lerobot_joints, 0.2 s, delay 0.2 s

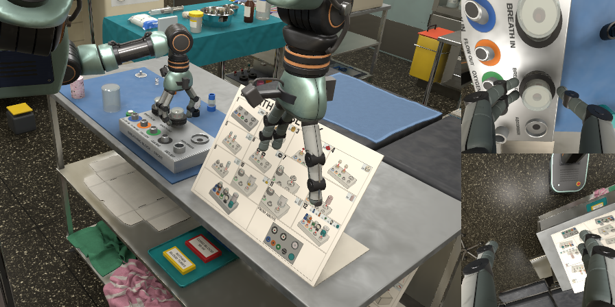R joints -14 129 120 118 -59 -63, 409 -384 364, 0 0 -100, 0 100 0, 126, tips 0 -75 146, 12 74 147, -12 74 147. L joints 5 24 99 25 -103 -158, 439 359 82, -1 -1 -100, 95 31 -1, 60, tips 0 39 146, 12 -38 147, -12 -38 147. Torso joints 861. Base. Camera 99 -913 736, 32 80 -51, 94 -34 6
{"right_j1.pos": -13.8, "right_j2.pos": 129.0, "right_j3.pos": 120.1, "right_j4.pos": 118.5, "right_j5.pos": -59.2, "right_j6.pos": -63.0, "right_grip.pos": 100, "right_thumb_x.pos": 0.0, "right_thumb_y.pos": -74.9, "right_thumb_z.pos": 145.6, "right_index_x.pos": 11.5, "right_index_y.pos": 73.6, "right_index_z.pos": 146.7, "right_middle_x.pos": -11.5, "right_middle_y.pos": 73.6, "right_middle_z.pos": 146.7, "left_j1.pos": 4.8, "left_j2.pos": 24.2, "left_j3.pos": 99.1, "left_j4.pos": 25.2, "left_j5.pos": -103.3, "left_j6.pos": -157.9, "left_grip.pos": 47, "left_thumb_x.pos": 0.0, "left_thumb_y.pos": 38.9, "left_thumb_z.pos": 145.7, "left_index_x.pos": 11.5, "left_index_y.pos": -38.3, "left_index_z.pos": 146.9, "left_middle_x.pos": -11.5, "left_middle_y.pos": -37.9, "left_middle_z.pos": 146.8, "t1.pos": 861.0, "forward.pos": 0.0, "left.pos": 0.0, "turn_left.pos": 0.0}

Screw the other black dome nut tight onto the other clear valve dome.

{"right_j1.pos": -13.8, "right_j2.pos": 129.0, "right_j3.pos": 120.1, "right_j4.pos": 118.5, "right_j5.pos": -59.1, "right_j6.pos": -63.0, "right_grip.pos": 100, "right_thumb_x.pos": 0.0, "right_thumb_y.pos": -74.9, "right_thumb_z.pos": 145.6, "right_index_x.pos": 11.5, "right_index_y.pos": 73.6, "right_index_z.pos": 146.8, "right_middle_x.pos": -11.5, "right_middle_y.pos": 73.6, "right_middle_z.pos": 146.8, "left_j1.pos": 4.4, "left_j2.pos": 24.7, "left_j3.pos": 99.3, "left_j4.pos": 25.8, "left_j5.pos": -102.7, "left_j6.pos": -107.1, "left_grip.pos": 48, "left_thumb_x.pos": 0.0, "left_thumb_y.pos": 39.9, "left_thumb_z.pos": 145.6, "left_index_x.pos": 11.5, "left_index_y.pos": -38.8, "left_index_z.pos": 146.9, "left_middle_x.pos": -11.5, "left_middle_y.pos": -37.8, "left_middle_z.pos": 146.8, "t1.pos": 861.0, "forward.pos": 0.0, "left.pos": 0.0, "turn_left.pos": 0.0}
